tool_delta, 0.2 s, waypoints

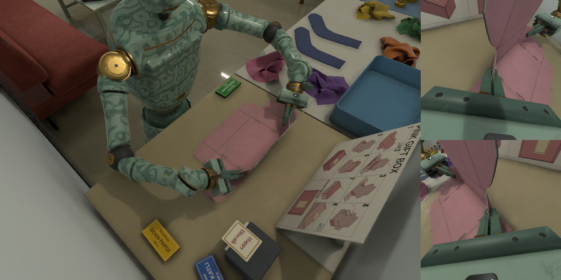R 73 754 375, 77 53 36, 29 21 -93, 2. L 271 755 596, -28 52 -81, -96 -20 20, 2. Base. Camera 1597, -3 82 57, 100 3 0

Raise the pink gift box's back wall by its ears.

R499492503476495520498 L501509503524494481498 B500500500
